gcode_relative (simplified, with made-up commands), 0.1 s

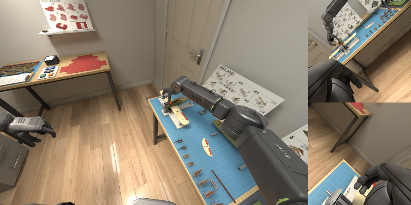R 677 -20 943, -1 -2 -100, 86 51 -1, 32, tips 12 17 105, 20 61 105, 5 62 105, -9 34 53, -19 34 47. L 301 449 1043, 0 0 -100, -50 87 0, 22, tips 12 -15 104, 13 -64 105, 5 -37 62, -8 -34 55, -18 -33 50. Base. Head 6 45. Camera 134 10 1446, 71 7 -70, 10 -99 0

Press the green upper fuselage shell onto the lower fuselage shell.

T1 G91 G1 X0.4 Y-0.2 Z0.1 A0.0 B0.0 C0.0 S32.0
T2 G91 G1 X0.0 Y0.0 Z0.0 A0.0 B0.0 C0.0 S22.8
